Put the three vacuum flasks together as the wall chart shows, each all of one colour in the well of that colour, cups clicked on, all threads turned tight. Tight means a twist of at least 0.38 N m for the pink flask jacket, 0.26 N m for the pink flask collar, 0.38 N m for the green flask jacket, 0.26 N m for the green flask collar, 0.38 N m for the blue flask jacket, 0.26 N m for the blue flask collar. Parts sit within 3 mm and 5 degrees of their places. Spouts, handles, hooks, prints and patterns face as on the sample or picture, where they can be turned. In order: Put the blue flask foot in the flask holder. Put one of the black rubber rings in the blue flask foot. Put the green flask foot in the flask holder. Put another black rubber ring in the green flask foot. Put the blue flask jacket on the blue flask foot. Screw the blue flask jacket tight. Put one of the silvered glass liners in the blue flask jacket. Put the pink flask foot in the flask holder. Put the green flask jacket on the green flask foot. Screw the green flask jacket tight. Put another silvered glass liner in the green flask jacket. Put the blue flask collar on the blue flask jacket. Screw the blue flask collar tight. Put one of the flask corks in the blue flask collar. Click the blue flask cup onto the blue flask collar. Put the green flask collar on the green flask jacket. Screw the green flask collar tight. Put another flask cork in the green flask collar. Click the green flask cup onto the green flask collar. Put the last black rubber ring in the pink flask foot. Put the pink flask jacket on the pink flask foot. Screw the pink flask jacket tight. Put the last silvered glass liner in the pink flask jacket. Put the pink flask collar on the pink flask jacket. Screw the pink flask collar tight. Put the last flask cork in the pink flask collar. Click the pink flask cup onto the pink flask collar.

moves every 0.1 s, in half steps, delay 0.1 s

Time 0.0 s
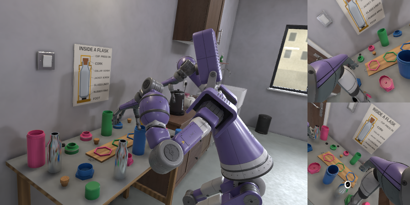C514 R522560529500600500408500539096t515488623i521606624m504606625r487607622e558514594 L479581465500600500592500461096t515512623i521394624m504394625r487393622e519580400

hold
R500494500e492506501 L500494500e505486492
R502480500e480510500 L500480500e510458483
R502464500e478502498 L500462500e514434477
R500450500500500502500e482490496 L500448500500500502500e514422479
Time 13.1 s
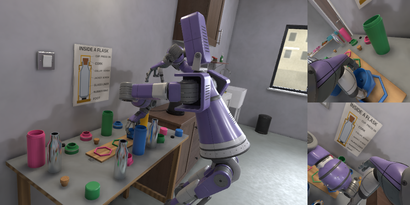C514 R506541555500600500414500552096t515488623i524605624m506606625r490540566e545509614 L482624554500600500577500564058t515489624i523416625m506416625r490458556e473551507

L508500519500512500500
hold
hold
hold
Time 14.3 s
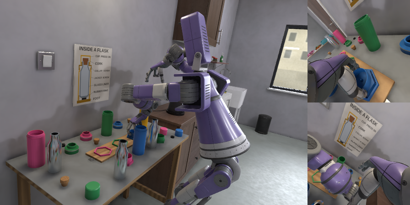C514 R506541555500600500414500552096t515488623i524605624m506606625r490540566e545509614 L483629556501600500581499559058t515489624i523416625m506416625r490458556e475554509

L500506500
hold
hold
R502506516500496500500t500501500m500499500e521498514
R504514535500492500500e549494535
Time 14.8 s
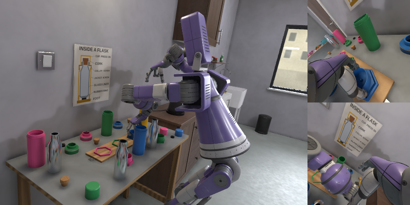C514 R506541556500600500414500551096t515488623i524605624m506606625r490540566e547509615 L483629556501600500581499559058t515489624i523416625m506417625r490458556e475554509

R510522555500490500500e571500550
R513528570500490500500e589508557 Lt500484499i499508500m501508499r500499500
R514532580500490500500e593530558 L500504500t500495500i500503500m500503500
R513532586500490500500e593548554 L500502500t500501500i500499500m500499500r500501500
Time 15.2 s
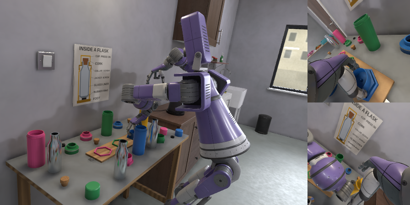C514 R509547570500600500410500544096t515489623i524605624m506606625r490540566e565511627 L483629556501600500580500559059t514490624i523416625m507416625r490457556e475554509

R513534588500490500500e594556546 Lt500501500r500501500
R515534588500490500500e599556538 L500500498t500501500i500498500m500498500
R515534586500490500500e598550526 L500482498500502500500t500502500i500497500m500498500
R515536588500492500500e599544518 L496464498500506500500t500506500i500494500m500494500r500500502
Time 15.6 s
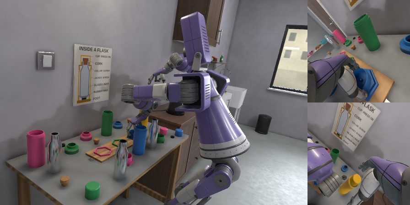C514 R512555589500600500407500537096t515489623i524605624m506606625r490540566e586523635 L483628556501600500581499559063t514492624i524413625m506414625r490458556e474553508

R515534586500492500500 L477452488500508500500t500508500i500493500m500493500r500501505
R515534584500490500500 L452450475500510500500t501496500i500504500m500504500r500502510e476452459
R514534582500490500500 L429464463500510500500t501488500i500512500m500512500e472456441
R513530574502490500500 L418484455500508500500t500489500e475470433
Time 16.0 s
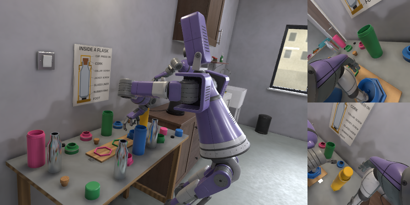C514 R516562608500600499405500530096t515489623i524605624m506606625r490540566e604530635 L474618551500600500585500553062t515492625i524415626m506415625r490460565e469545500

R510526559502490500500 L411498451500508500500t500489500i500511500e479478429
R506516541500492500500 L410500453500508500500t500497500i500505500m500505500
R504508522 L409504450500508500500t500498500i500504500m500504500
R501502506500498500500 L411508449500508500500t500501500i500501500m500501500
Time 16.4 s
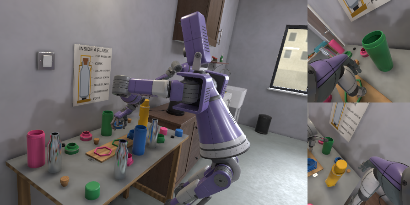C514 R517566617500600500403500525096t515489623i524605624m506606625r490540566e611533634 L455618540501600500588499548045t515484625i524424626m506424625r490460566e465541484

L411506451500508502500t500495499i500504499m500502499r500500499e496488441
L409506450500508502500t500498500i500501500m500501500r500499500e498488445
L409506450500510502500t500495500i500502500m500503500e499492452
L413508451500510500500t500500501i500499500m500500501e503500454
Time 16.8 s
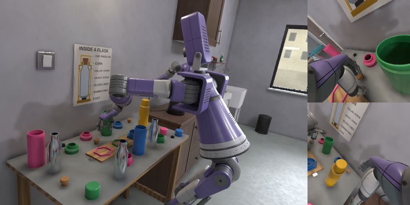C514 R517566617500600500403500524096t515489623i524605624m506606625r490540566e611533634 L435620530501600499591500542040t515481624i524426625m506426625r490459566e465539473

L410506453502508500500t500501500i500499500e504500462
L410506453502508502500t500501500m500499500e503500470
L413510451500508502500e502504476
L413508451500508500500
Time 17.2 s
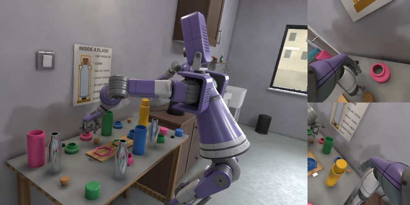C514 R517566617500600500403500524096t515489623i524605624m506606625r490540566e612533634 L415621519500600500593500536040t515481625i524426625m506425625r490459566e465539466

L412510453500508500500
L410514453502508502500
L416520455502508502500r500501500
L424526460500508502500
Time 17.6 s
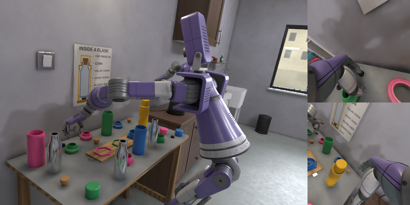C514 R517566617500600500403500524096t515489623i524605624m506606625r490540566e612533634 L396624509501600500595499530041t515481625i524426625m506425625r490459566e466544465

L445532472500508500500
L467532485502508500500e502522520
L486520495
L496506498500502502500
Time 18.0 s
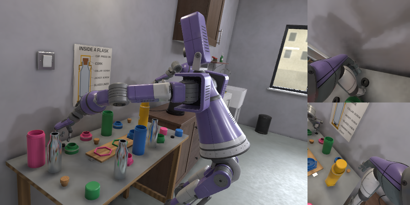C514 R517566617500600500403500524096t515489623i524605624m506606625r490540566e611533634 L387630504501600501597499525040t515481625i524426625m506425625r490460566e466548469

hold
hold
hold
hold
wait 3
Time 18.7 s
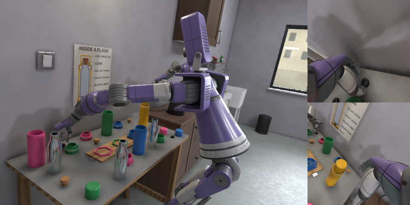C514 R517566617500600500403500524096t515489623i524605624m506606625r490540566e611533634 L388630504500600500597500524040t515481625i524426625m506425625r490460566e466549469

hold
L502510504
L501520506t500497500i500503500m500503500
L502526504t500496500i500501500m500502500r500500499
L500526502t500491498i500504499m500504499r500500498
L500524500t500496500i500504500m500504500r500499500
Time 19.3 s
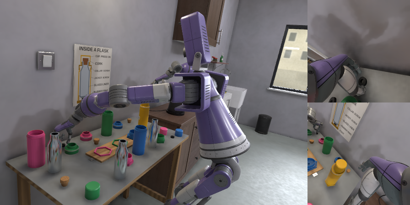C514 R517566617500600500403500524096t515489623i524605624m506606625r490540566e611533634 L388634505500600500597500524036t515478625i524427625m506427625r490460566e467552472

L500518500t500496500m500505500r500500501
L500510500i500503501r500500501
L502510500t500497500i500504500m500505500
Lt500496500i500505500m500505500
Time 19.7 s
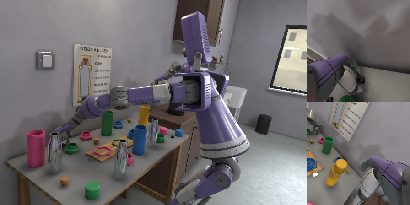C514 R518566617500600500403500524096t515489623i524605624m506606625r490540566e611533634 L388636505500600501597500524028t515474624i524431626m506432625r490460566e467553473

Lt500495500i500506500m500505500
Lt501498500i500505500m500499500
Lt501500500i500506500m500499500
Li500507500
